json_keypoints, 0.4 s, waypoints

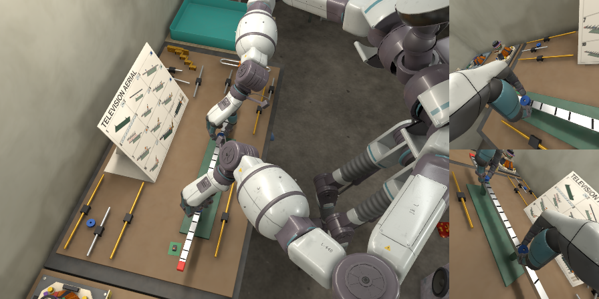R 593 -120 103, 0 0 -100, 95 31 0, 9, tips 21 37 153, 24 77 154, 9 54 85. L 698 163 104, 0 0 -100, -92 -38 0, 17, tips 22 -32 153, 23 -84 155, 9 -54 93. Base. Camera 730 688 1119, -11 -59 -80, -99 13 5
{"right": {"points": [593.5, -120.3, 222.6, 579.5, -124.8, 102.6, 606.7, -115.9, 102.5], "thumb": [21.1, 36.6, 152.8], "index": [24.0, 77.2, 154.4], "middle": [8.6, 54.2, 85.2]}, "left": {"points": [697.9, 163.5, 224.3, 680.7, 156.1, 104.4, 714.7, 170.1, 104.3], "thumb": [21.7, -32.0, 152.9], "index": [23.0, -84.3, 155.2], "middle": [9.0, -54.0, 92.7]}, "base": [0.0, 0.0, 0.000]}

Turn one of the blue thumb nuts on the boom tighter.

{"right": {"points": [593.4, -119.6, 222.8, 583.7, -120.3, 102.8, 603.6, -119.4, 102.9], "thumb": [24.0, 56.6, 146.8], "index": [27.0, 59.3, 148.5], "middle": [8.6, 54.2, 80.0]}, "left": {"points": [697.9, 163.6, 224.2, 680.7, 156.1, 104.3, 714.7, 170.1, 104.1], "thumb": [21.7, -32.2, 152.9], "index": [23.0, -84.1, 155.2]}}
